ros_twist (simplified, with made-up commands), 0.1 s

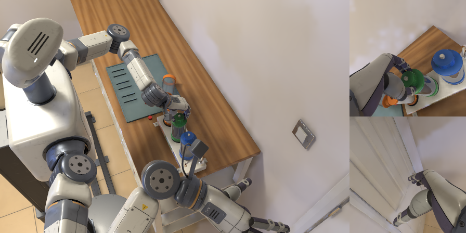R 435 -504 666, 88 0 -48, 6 -99 12, 96, tips 15 -12 123, 21 106 124, 4 106 125, -13 107 122, -28 104 102. L 499 76 191, 1 3 -100, -100 -2 -1, 34, tips 15 -23 124, 24 -71 125, 6 -72 125, -10 -43 56, -22 -42 51. Base. Camera 183 -637 1269, 23 54 -81, 93 -37 1

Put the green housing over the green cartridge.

right_twist: {linear: {x: 0.000, y: 0.000, z: 0.000}, angular: {x: 0.00, y: 0.00, z: 0.00}}
right_gripper: {position: 0.096}
right_thumb: {thumb_x: 0.000, thumb_y: 0.000, thumb_z: 0.000}
right_index: {index_x: 0.000, index_y: 0.000, index_z: 0.000}
right_middle: {middle_x: 0.000, middle_y: 0.000, middle_z: 0.000}
right_ring: {ring_x: 0.000, ring_y: 0.000, ring_z: 0.000}
right_little: {little_x: 0.000, little_y: 0.000, little_z: 0.000}
left_twist: {linear: {x: 0.000, y: 0.000, z: 0.000}, angular: {x: 0.00, y: 0.00, z: 0.00}}
left_gripper: {position: 0.019}
left_thumb: {thumb_x: 0.000, thumb_y: 0.000, thumb_z: 0.000}
left_index: {index_x: 0.000, index_y: 0.000, index_z: 0.000}
left_middle: {middle_x: 0.000, middle_y: 0.000, middle_z: 0.000}
left_ring: {ring_x: 0.000, ring_y: 0.000, ring_z: 0.000}
left_little: {little_x: 0.000, little_y: 0.000, little_z: 0.000}
cmd_vel: {linear: {x: 0.000, y: 0.000}, angular: {z: 0.00}}
